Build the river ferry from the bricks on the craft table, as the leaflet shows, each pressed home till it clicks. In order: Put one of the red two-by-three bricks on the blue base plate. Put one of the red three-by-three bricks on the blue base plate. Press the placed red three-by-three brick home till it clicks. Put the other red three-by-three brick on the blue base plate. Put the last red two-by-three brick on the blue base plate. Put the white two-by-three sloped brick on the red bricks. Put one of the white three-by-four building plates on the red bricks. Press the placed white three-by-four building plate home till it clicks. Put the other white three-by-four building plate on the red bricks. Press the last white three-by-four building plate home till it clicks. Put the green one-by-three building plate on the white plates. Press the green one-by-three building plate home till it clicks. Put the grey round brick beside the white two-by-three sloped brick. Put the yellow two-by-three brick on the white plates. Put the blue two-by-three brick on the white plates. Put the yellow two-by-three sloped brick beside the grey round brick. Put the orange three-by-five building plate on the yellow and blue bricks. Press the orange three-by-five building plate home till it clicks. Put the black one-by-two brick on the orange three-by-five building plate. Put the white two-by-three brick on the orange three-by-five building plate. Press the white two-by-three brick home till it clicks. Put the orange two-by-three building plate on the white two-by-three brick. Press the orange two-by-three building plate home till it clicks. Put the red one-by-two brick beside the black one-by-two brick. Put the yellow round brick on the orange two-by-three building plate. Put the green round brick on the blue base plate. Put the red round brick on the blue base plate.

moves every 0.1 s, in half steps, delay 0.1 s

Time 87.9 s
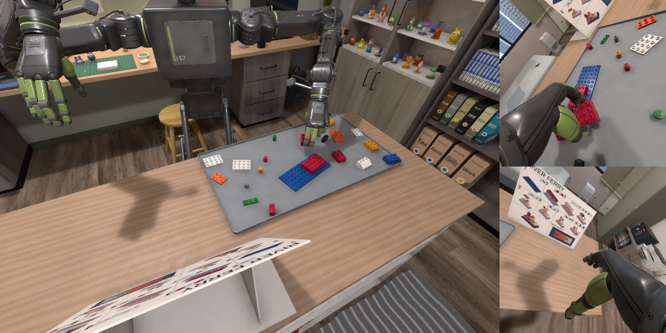C546 R401569364500600500516500401096t515488623i521606624m504606625r487607622l472604602e338559418 L555631410500600501503499600042t515481624i524424625m507424625r490457556l478458551e580562503

L474496417497436500500
L475496414497434500500
L474500417499436498500
L474506419499436498500
L480516440499450498500
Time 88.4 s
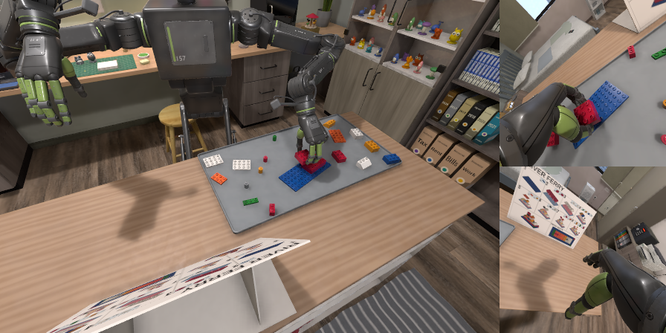C546 R401570363500600500516500401096t515488623i521606624m504606625r487607622l472604602e338559418 L548631386500600499446501584042t515481624i524424625m507424625r490457556l478458551e576579473

L488528471502474499500
L497530492502490499500
L501520502
L500512503
hold
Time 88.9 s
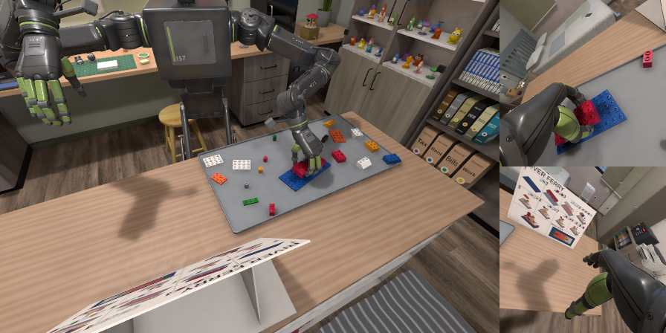C546 R401569364500600500516500401096t515488623i521606624m504606625r487607622l472604602e338559418 L546638382500600499436501577042t515481624i524424625m507424625r490457556l478458551e572584467

hold
hold
hold
L502500503
L505502504498500501500
L505504504
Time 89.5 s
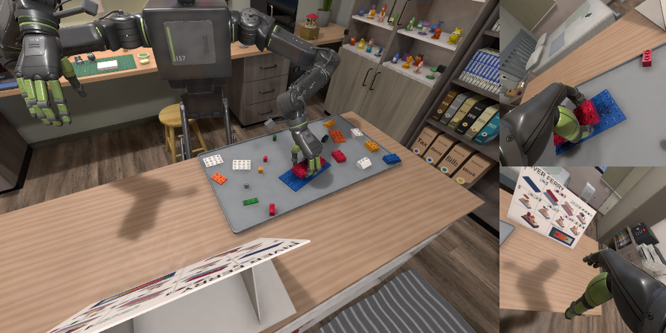C546 R401570364500600500516500401096t515488623i521606624m504606625r487607622l472604602e338559418 L546638382500600499436501577042t515481624i524424625m507424625r490457556l478458551e573584467

L502506503
L500506503
L498504501
L498502501
L498502501
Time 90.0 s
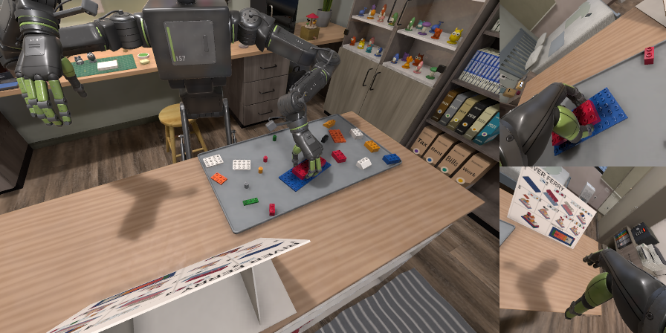C546 R401570364500600500516500401096t515488623i521606624m504606625r487607622l472604602e338559418 L547640382500600499436501577042t515481624i524424625m507424625r490457556l478458551e573585468

hold
L500502503
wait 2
L500510503
L500518503
L500524503
L501528502
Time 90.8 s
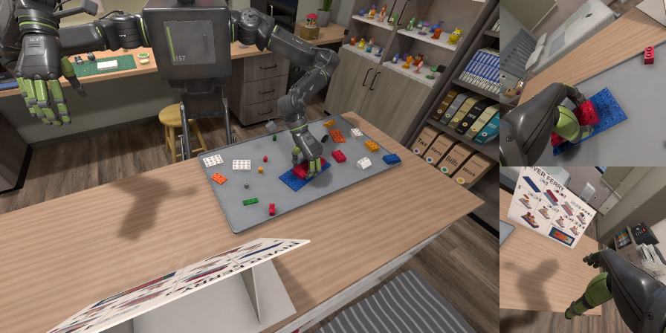C546 R401569364500600500516500401096t515488623i521606624m504606625r487607622l472604602e338559418 L547641382500600498436501577042t515481624i524425625m507425624r490457556l478458551e572585468

L501534502
L500540503502500499500
hold
L501540504
hold
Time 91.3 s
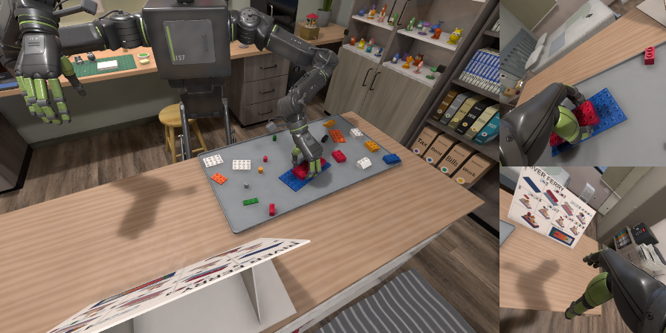C546 R400569364500600500516500401096t515488623i521606624m504606625r487607622l472604602e338559418 L547641382499600498436501576042t514482624i523426625m506425624r490457556l478458551e572586467

hold
L501542504502502499500
L500544507500502500500
L500544507500500503500
L502544506498500504500
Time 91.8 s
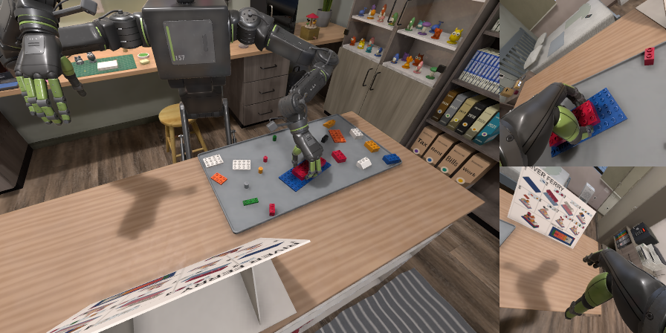C546 R400569364500600500516500401096t515488623i521606624m504606625r487607622l472604602e338559418 L547641382497600497436501577042t514482624i523426625m506426624r490457556l478458551e573585468

hold
L500544507500500503500
hold
hold
hold
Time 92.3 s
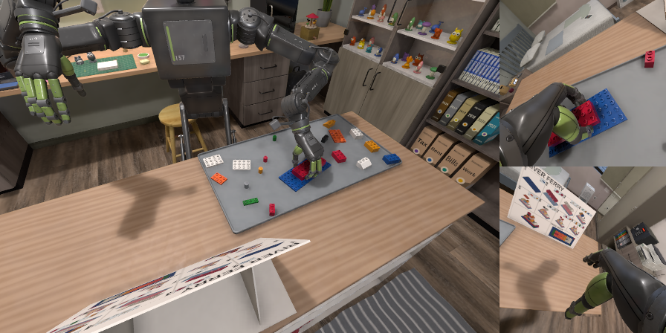C546 R400569364500600500516500401096t515488623i521606624m504606625r487607622l472604602e338559418 L547641382494600495435500576042t514482623i523426625m506426624r490457556l478458551e573585470

L499522506t502482497i499508499m500507499
L499504506t500501500i500501500m500501500
L499498506t500503500i500498500m500498500
Lt499504500i500496500m500496500
Lt500507500i500492500m500492500r500501502l500501501
Lt500505500i500491500m500491501r501504503l501503503
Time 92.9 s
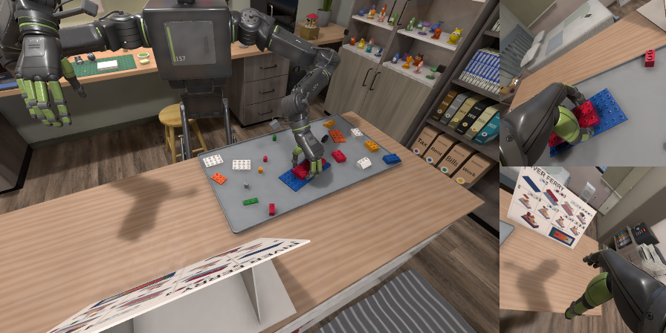C546 R401570363500600500516500401096t515488623i521606624m504606625r487607622l472604602e338559418 L547641382494600496436500577049t514486624i524423625m507423624r490457556l478458551e573585470

Lm500491501r500501505l501502505
L503498500t501500500i500499500m499492501r500501504
L503488500m499494501r500499505l500500502
L501474502500502500500t501499501m500501501r500501505l500500502
L512460509499504498500m500504500
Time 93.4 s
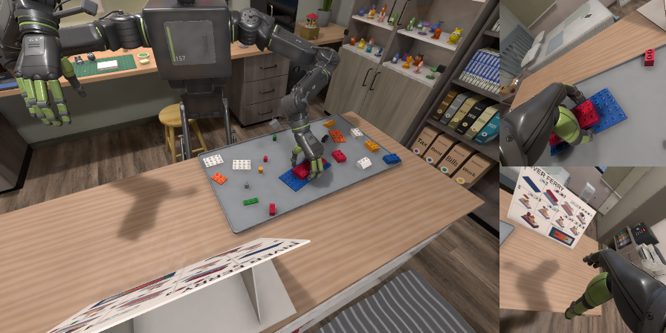C546 R401570363500600500516500401096t515488623i521606624m504606625r487607622l472604602e338559418 L547639383495600496436500577061t515490624i524416625m506412625r490459562l478461556e574584471

L529456518500508497500m500505500r500500502
L555470533502518499500r500500501l501500502
L581486547503526498500
L594496554502528496500
L595498556502528496500l500500501
